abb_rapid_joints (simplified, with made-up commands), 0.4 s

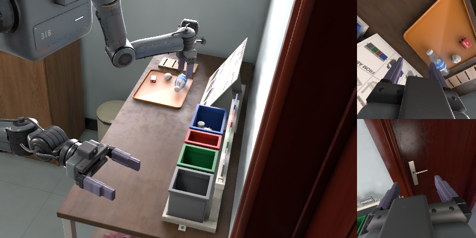R joints -34 19 -12 134 21 -12 6, 438 -246 1168, 100 0 -4, 0 -100 0, 94. L joints -3 13 55 90 50 -103 127, 186 652 939, 1 -1 -100, -78 62 -1, 70. Torso joints 602. Base. Camera 775 -765 1797, -31 74 -59, 89 44 9
T_ROB_R: MoveAbsJ [-33.5,19.3,-12.3,134.4,20.8,-12.0,5.8], v10, fine, tool0;
T_ROB_R: g_MoveTo 94.0;
T_ROB_L: MoveAbsJ [-2.9,12.7,55.1,89.8,49.6,-103.3,127.2], v10, fine, tool0;
T_ROB_L: g_MoveTo 69.5;
Set_torso [602.1];
Set_base [0.0,0.0,0.0];

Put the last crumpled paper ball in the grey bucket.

T_ROB_L: MoveAbsJ [4.0,20.7,73.8,70.6,46.2,-92.2,121.0], v400, fine, tool0;
Set_base [-0.1,-0.3,0.0];
